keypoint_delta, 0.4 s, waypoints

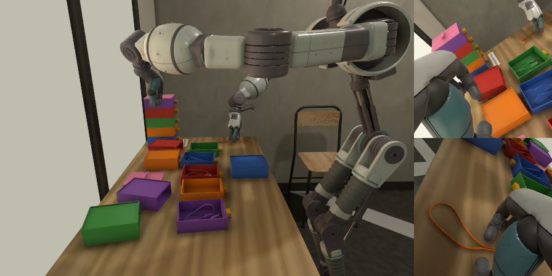R 153 511 1507, 1 100 -2, -33 -2 -94, 17, tips 24 31 133, 26 82 135, 9 55 93. L -203 204 1062, 0 100 0, -4 0 -100, 24, tips 24 -27 133, 25 -89 136, 9 -54 93. Base. Camera 509, -1 31 95, 100 3 0

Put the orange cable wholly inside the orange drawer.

R500502500497500492503500508t500506500i500493500m500499500 L500500500499500496500500505t500501500i500500500m500500500 B500500500
